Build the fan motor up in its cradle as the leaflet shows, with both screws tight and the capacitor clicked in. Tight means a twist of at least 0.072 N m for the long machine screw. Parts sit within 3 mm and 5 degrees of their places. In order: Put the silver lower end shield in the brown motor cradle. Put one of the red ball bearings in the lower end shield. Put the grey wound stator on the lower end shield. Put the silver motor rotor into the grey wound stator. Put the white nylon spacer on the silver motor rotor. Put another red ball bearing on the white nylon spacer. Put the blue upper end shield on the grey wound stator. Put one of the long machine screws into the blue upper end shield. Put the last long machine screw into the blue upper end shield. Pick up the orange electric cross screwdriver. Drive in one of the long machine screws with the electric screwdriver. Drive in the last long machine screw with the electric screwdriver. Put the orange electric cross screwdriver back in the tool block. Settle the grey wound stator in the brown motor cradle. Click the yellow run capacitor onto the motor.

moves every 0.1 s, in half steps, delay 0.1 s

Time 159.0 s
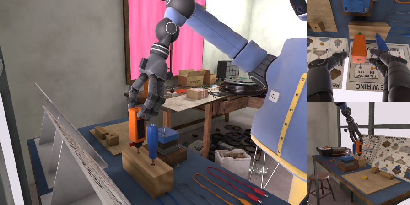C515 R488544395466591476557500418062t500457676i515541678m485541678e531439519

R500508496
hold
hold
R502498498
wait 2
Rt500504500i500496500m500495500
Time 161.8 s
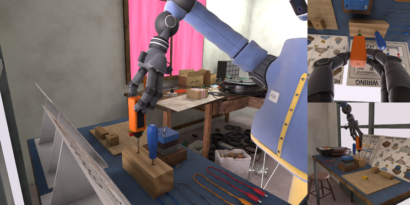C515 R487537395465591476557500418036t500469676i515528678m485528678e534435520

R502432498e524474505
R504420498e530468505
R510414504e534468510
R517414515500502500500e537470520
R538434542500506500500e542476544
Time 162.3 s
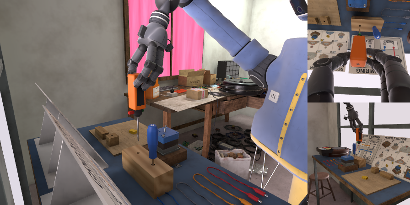C515 R488518395465591476557500418036t500469676i515528678m485528678e541428521

R559458567500508500500e545486566
R568474581500508500500e546496578
R570484585502508500500e546502582
R568494585502510498500e544506580
R560504579502510498500e541510576
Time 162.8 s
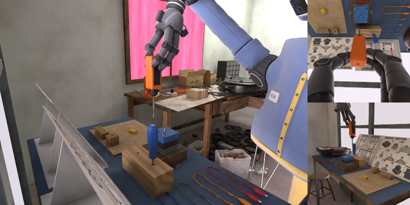C515 R502507413463590477552500415036t500469676i515528678m485528678e555424539

R545524562502508498500e523518559
R530542539502506498500e506520538
R515542517
R506530502
R504514498
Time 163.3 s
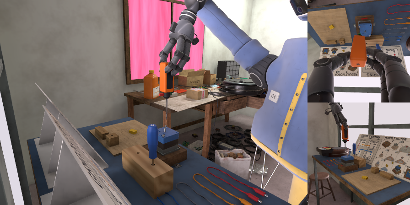C515 R512514428462590480546500411036t500469676i515528678m485528678e560427551

hold
hold
hold
hold
hold
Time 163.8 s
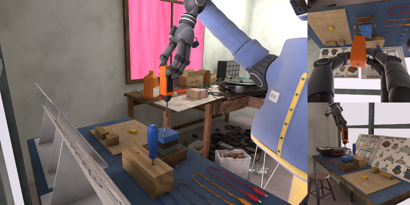C515 R513517428463591480546500411036t500469676i515528678m485528678e559428551

hold
hold
R506502498498500504500
R508506496496500506500
hold
hold
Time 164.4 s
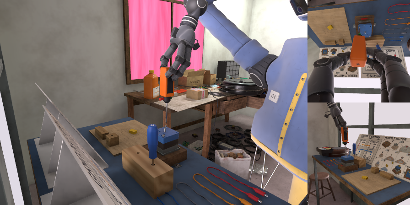C515 R513518428461589479546499411036t500469676i515528678m485528678e559429552

R502496498
hold
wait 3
R502502498502500502500
R502506498
R502508498
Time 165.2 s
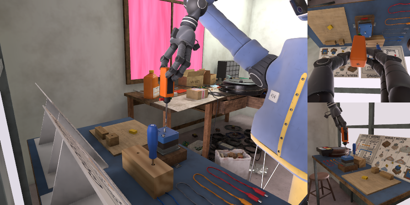C515 R513518428460589479546500411036t500469676i515528678m485528678e559429552

R502508498
R504508500
R504508498
hold
R502508498
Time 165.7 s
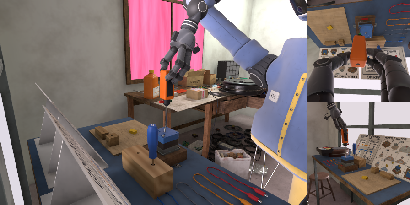C515 R513521428460589479546500411036t500469676i515528678m485528678e557430552

hold
hold
hold
hold
R500508498
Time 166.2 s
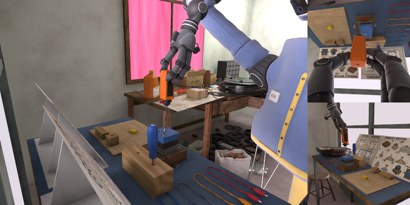C515 R513521428460589479546500411036t500469676i515528678m485528678e557430552

hold
hold
hold
hold
R502508498
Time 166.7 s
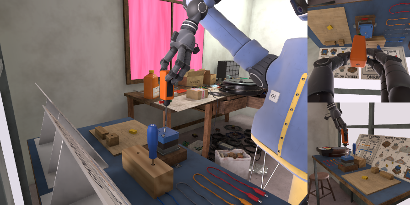C515 R513521428460589479546500411036t500469676i515528678m485528678e557430552

hold
hold
hold
hold
R502508500
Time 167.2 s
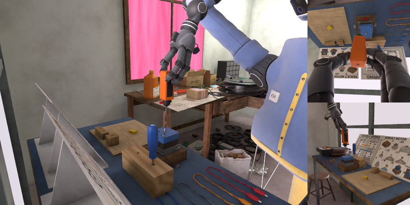C515 R513521428460589479546500411036t500469676i515528678m485528678e557430552

hold
R502508498
hold
hold
hold
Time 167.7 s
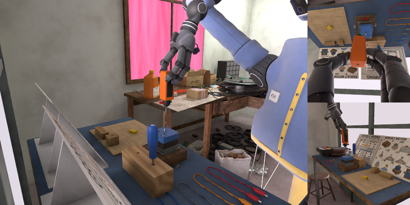C515 R513522428460589479546500411036t500469676i515528678m485528678e557430552

hold
hold
R502508500
R502508500
hold
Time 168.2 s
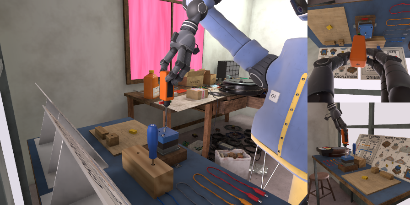C515 R513522428460589479547500412036t500469676i515527677m485528678e557430552

hold
hold
hold
hold
hold
hold
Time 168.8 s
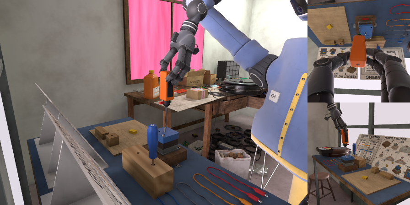C515 R513522428460589478548501412036t500469676i515527677m485528678e557430552

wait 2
R502502498e502496498
R502498498
R502496498500502500500
R502498500500498500500
R502498500500496500500
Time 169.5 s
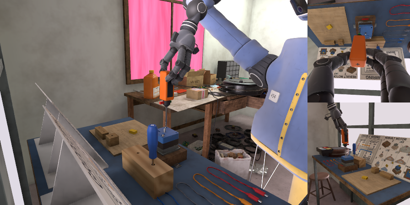C515 R513522428460589478549501413036t500469676i515527677m485528678e557430552

R502498498500496500500
R502498498500496500500
R502496498
R504492498500498500500
R504486496
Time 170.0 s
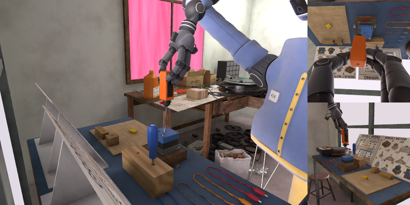C515 R513521428462589477552500415036t500469676i515527678m485528678e557431554

R502478498
R502476498
R504484498
hold
hold
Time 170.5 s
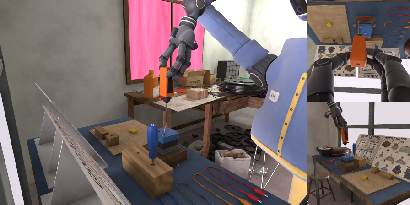C515 R513518428462589476553500415036t500469676i515528678m485528678e559430555

hold
hold
R501480488
R499466476500502500500e507482480
R498472458502504500500
R497484442502506500500
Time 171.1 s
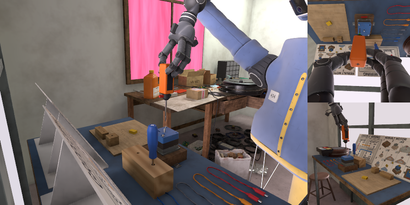C515 R512514425462589477552500415036t500469676i515528678m485528678e559428552

R493492434500506500500
R493494436500506502500e479482439
R495500442500506502500e481484441
R496506448e480492451
R499516468e481504473
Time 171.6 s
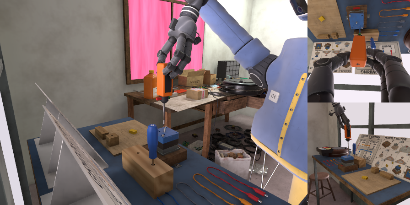C515 R510514409460590480547501412036t500469676i515528678m485528678e554422534

R501518488e484510493
R502510498e492510504
R504502500e496506506
Re498504506
R504496496
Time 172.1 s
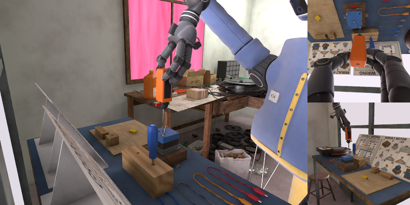C515 R509517406460589480547501412036t500469676i515528678m485528678e551422529

hold
hold
hold
R502502498
R504508498
R504510498
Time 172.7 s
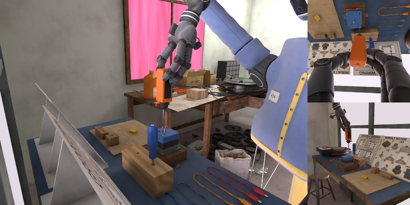C515 R509518406460589479547501412036t500469676i515528678m485528678e550422529

R502508498
R502508498
R504508498
R504506498500502500500
R502508498
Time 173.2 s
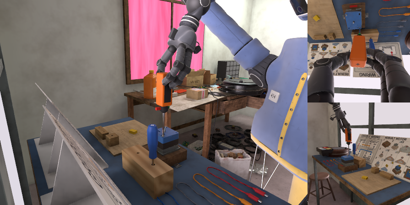C515 R509521406460589479547501412036t500469676i515528678m485528678e549423529

R502510498
hold
hold
R500510498
hold
